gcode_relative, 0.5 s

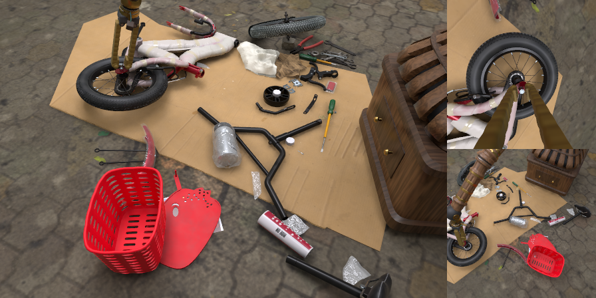R 1220 -341 179, 30 1 -95, 88 40 28, 23. Camera 759 865 1033, 3 -67 -74, -100 -6 1

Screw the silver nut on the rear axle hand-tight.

G91 G1 X0.0 Y0.0 Z0.0 A0.0 B0.0 C0.0 S11.4
